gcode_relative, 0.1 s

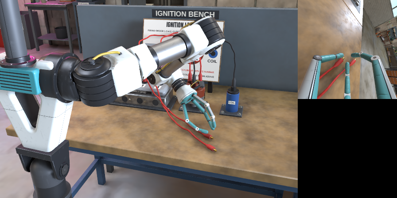R 455 -439 51, -40 -70 -59, -90 17 40, 30, tips 0 -21 199, 18 11 199, -19 11 200. Base. Camera -615 -610 699, 84 34 -43, 36 -93 -4

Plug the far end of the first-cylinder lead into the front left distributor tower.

G91 G1 X0.7 Y3.5 Z-5.5 A0.0 B0.0 C-1.2 S30.2
